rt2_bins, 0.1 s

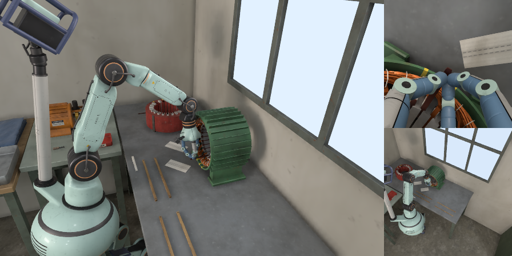R 360 -239 82, -3 -18 -98, 55 82 -17, 0, tips 0 -9 146, 6 4 146, -6 4 146. Base. Camera -467 -828 810, 70 51 -50, 60 -80 2

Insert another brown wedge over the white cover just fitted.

0 128 128 128 128 128 128 255 128 127 128 129 129 129 126 129 129 128 128 128
